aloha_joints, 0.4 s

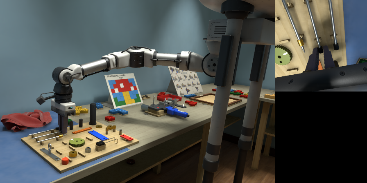R joints -25 91 -105 67 -83 77 -3, 581 533 33, 0 0 -100, 100 7 0, 14. Torso joints 616. Base. Camera -254 925 397, 71 -68 -20, -68 -73 7
[-0.432, 1.593, -1.833, 1.175, -1.443, 1.339, -0.057, 0.12, 0.616, 0.000, 0.000, 0.000]

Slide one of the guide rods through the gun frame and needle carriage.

[-0.427, 1.609, -1.824, 1.185, -1.433, 1.352, -0.054, 0.00, 0.616, 0.000, 0.000, 0.000]
